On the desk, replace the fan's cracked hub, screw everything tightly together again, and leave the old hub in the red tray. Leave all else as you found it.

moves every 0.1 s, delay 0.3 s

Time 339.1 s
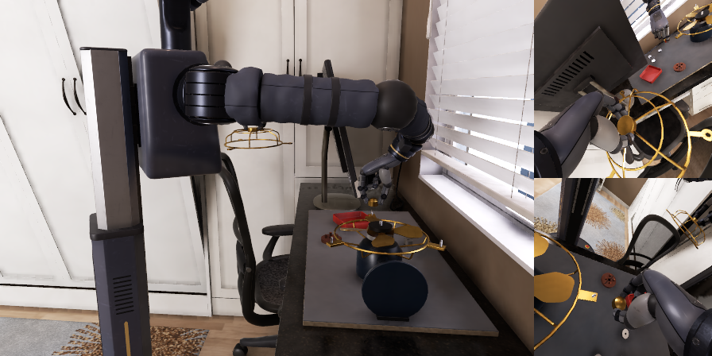C514 R567575499501600501409500542011t515528624i515565625m507545563r490542556l478542551e546509424 L483534587500600500400500508033t515476624i523429626m507428625r490457556l478458551e375503602

R487494460499471501500e501500508
R491501457499473501500e500501505
R494505455499475501500e500503502
R495505456500475500500e500503500
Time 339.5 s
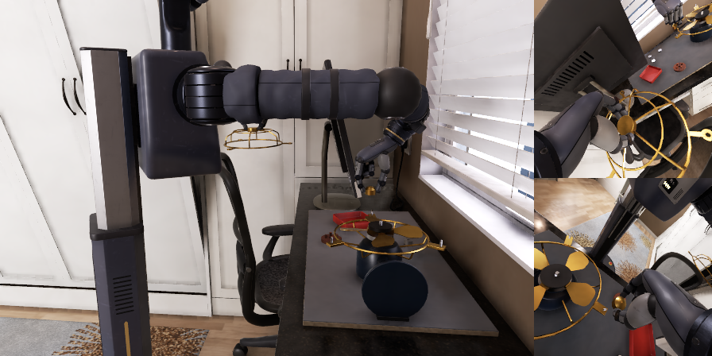C514 R562566484500600500400500497011t515528624i515565625m507545563r490542556l478542551e546502417 L483533587500600500400500508033t515476624i523429626m507428625r490457556l478458551e375503602

R495504460500477500500
R495504464499481500500
R497504470499485500500t500511497r500501500
R498503477499488500500
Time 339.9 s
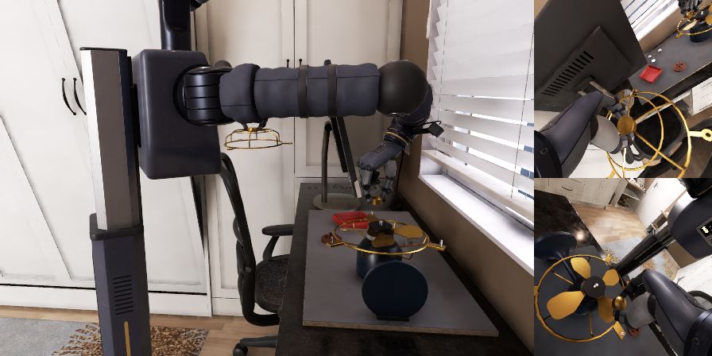C514 R561567466500600501408500462011t515528624i515565625m507545563r490542556l478542551e544501407 L483533587500600500400500508033t515476624i523429626m507428625r490457556l478458551e375503602

R498502485499492500500
R498501491499495500500
R497501495
hold
